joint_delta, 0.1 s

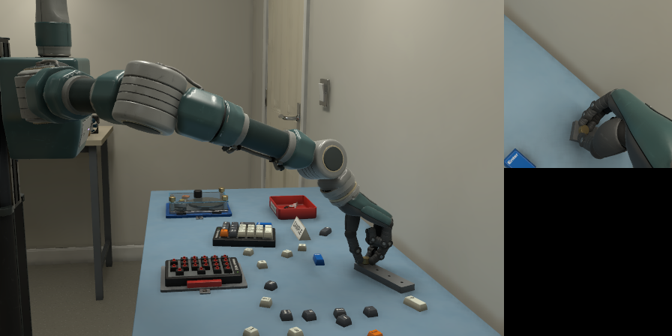R joints 96 55 -118 75 -94 33 -159, 667 -343 878, 0 0 -100, 100 9 0, 8, tips 15 35 124, 24 58 126, 7 57 125, -10 40 60, -21 40 54. Torso joints 674. Base. Camera 297 -1285 1246, 15 97 -20, 99 -15 1

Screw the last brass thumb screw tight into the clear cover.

R502501501500502502498492t501511497i499494498m500494498r500501497l500500499 B500500500
